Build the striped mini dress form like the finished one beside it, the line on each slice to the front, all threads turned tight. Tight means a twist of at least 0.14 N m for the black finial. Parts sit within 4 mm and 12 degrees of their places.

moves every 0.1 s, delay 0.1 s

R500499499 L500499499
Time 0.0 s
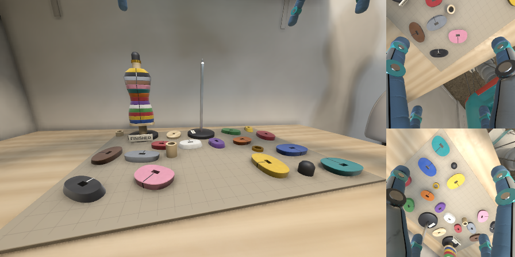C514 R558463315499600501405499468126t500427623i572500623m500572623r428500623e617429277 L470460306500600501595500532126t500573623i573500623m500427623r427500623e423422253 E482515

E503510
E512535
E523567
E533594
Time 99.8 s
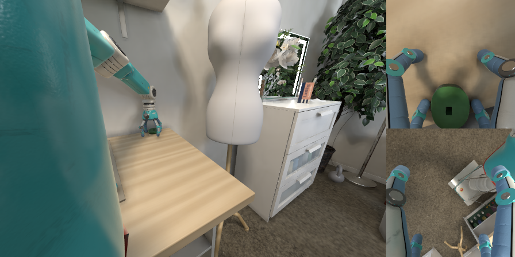C518 R578458214489594468436518575126t500427623i572500623m500572623r428500623e584418159 L440564418501600495439496421090t500551623i552500623m500448623r448500623e434482355 E556518

Lt500501500i498500500m500502500r502500500
Lt500501500i496500500m500505500r505500500
Lt500496499i490500499m500512499r512500499
Lt500490499i485500498m500516498r516500498
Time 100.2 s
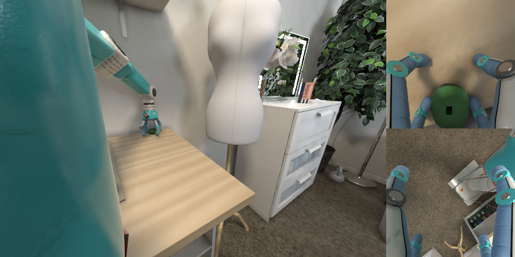C518 R578458214489594468436518575126t500427623i572500623m500572623r428500623e584418159 L440564418501600495439496421079t500546624i544500623m500454623r455500623e434482355 E556518

hold
L499497499t500497499i495500499
L500488496t500503500i509500501m500504500r503500500
L500479491499501500500m500505500
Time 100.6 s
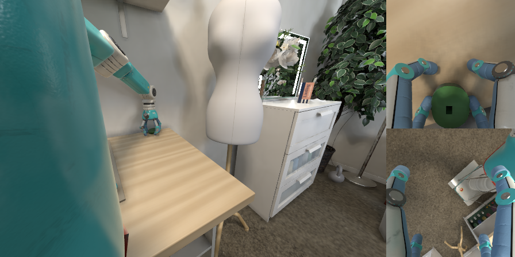C518 R578458214489594468436518575126t500427623i572500623m500572623r428500623e584418159 L439563418501600495439496421069t500537622i532500622m500455623r456500623e434481354 E556518

L498477482496502500500t500503501i508500501m500506500r504500500
L495479472491502499500r506500500
L492480462486503498500m500508499
L490480454483505498500r507500499
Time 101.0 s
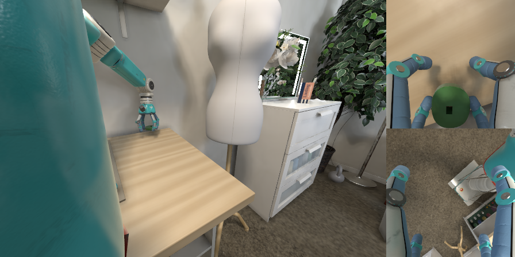C518 R578458214489594468436518575126t500427623i572500623m500572623r428500623e584418159 L438554408501599485437489423073t500541623i541500623m500455624r455500623e427471352 E556518

L488481451481506499500m500509499r508500499
L488482450480506499500m500509499r509500499
L489483451480506500500m500510499r509500499
L488484451480506500500r510500499
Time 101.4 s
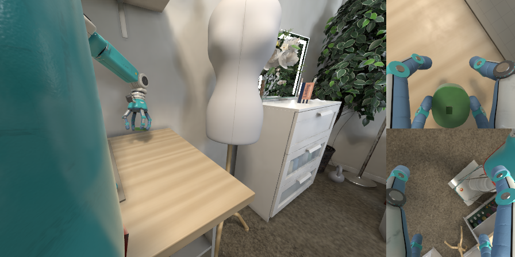C518 R578458214489594468436518575126t500427623i572500623m500572623r428500623e584418159 L434546386500591458430470435072t500541623i541500623m500456623r455500623e418464347 E556518

L488487452479507501500m500511499r511500499
L488490452478507501500
L488493452477508502500m500512499r512500499
L487495452477508503500m500513498r512500498
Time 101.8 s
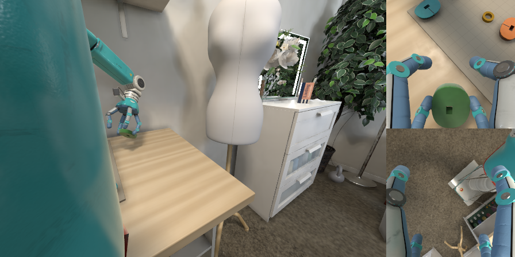C518 R578458214489594468436518575126t500427623i572500623m500572623r428500623e584418159 L428541361492570429424449459072t500541623i541500623m500456623r456500623e412462343 E556518

L489497453476508504500r513500498
L489498454475507505500m500513498
L490499454473506505500m500514498r514500498
L491499454473505506500e513513510
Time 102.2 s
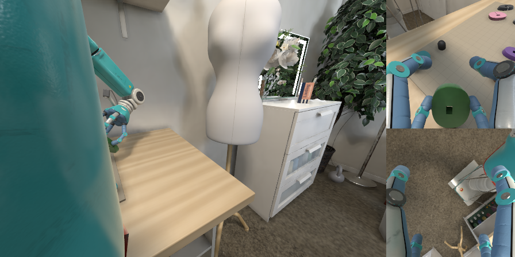C518 R578458214489594468436518575126t500427623i572500623m500572623r428500623e584418159 L423540343481542412425436486071t500541623i541500623m500456623r456500623e413463344 E556518

L491499457474505507500m500515498r515500498e513516510
L493500461476504506500e514519510
L493501469481503505500m500516498r516500498e511519508
L496500478487502504500
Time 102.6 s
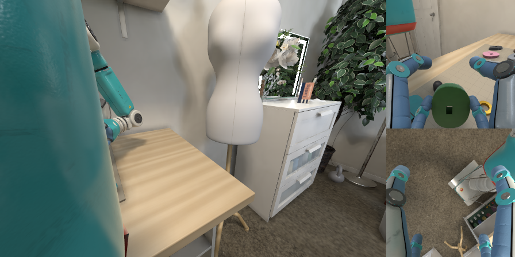C518 R578458214489594468436518575126t500427623i572500623m500572623r428500623e584418159 L420539324472504404431430517071t500541623i541500623m500456623r456500623e418470348 E556518

L498499488493501502500m500517497r517500497
L499499496
Lm500518497
Lr518500497
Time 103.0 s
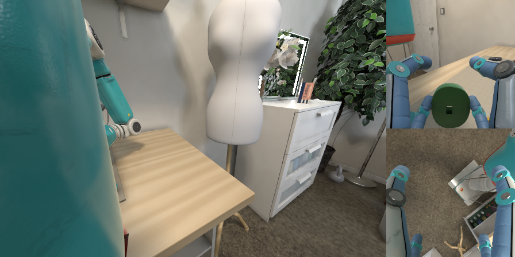C518 R578458214489594468436518575126t500427623i572500623m500572623r428500623e584418159 L419539320471494405433430525071t500541623i541500623m500456623r456500623e420474350 E556518

Lm500519497
Lr519500497
Lm500519496
L500500500m500520496
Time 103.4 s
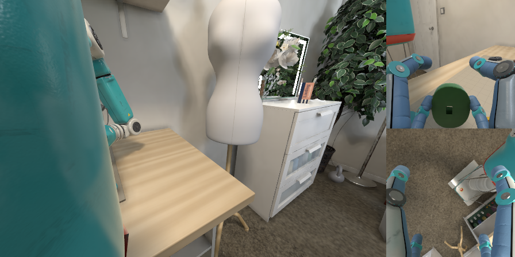C518 R578458214489594468436518575126t500427623i572500623m500572623r428500623e584418159 L419539320471495405433430524071t500541623i541500623m500457623r456500623e420474350 E556518

Lr520500496
Lm500520496
Lm500521496r521500496
hold
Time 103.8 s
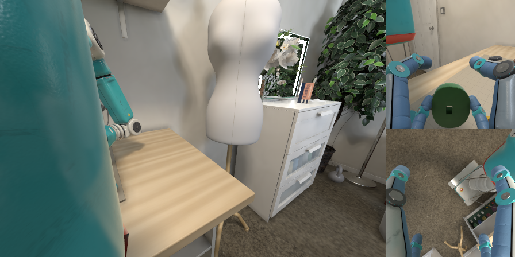C518 R578458214489594468436518575126t500427623i572500623m500572623r428500623e584418159 L419540320471495405433430524071t500541623i541500623m500457623r457500623e420474350 E556518

L500502500r522500496
L500509500m500522495
L500512501
L500511503m500523495r523500496
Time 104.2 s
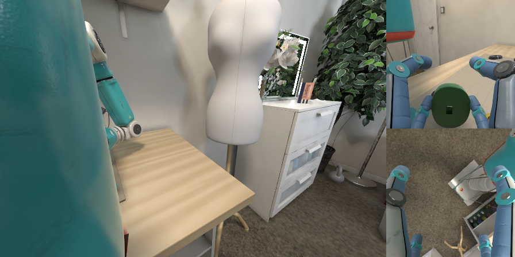C518 R578458214489594468436518575126t500427623i572500623m500572623r428500623e584418159 L419542320471495405433430524071t500541623i541500623m500457623r457500623e421476350 E556518

L502508506
L503504511r523500495
L503502511502500500500m500524495r523500495
L502501507506500499500r524500495
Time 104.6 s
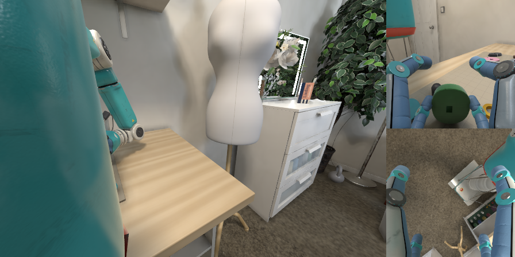C518 R578458214489594468436518575126t500427623i572500623m500572623r428500623e584418160 L420545324471494405433430524071t500541623i541500623m500457623r457500623e424480352 E556518

L501501504509500497500
L500500501509500497500
L500500501509500497500m500524494
L500501501510500497500m500525494r525500494
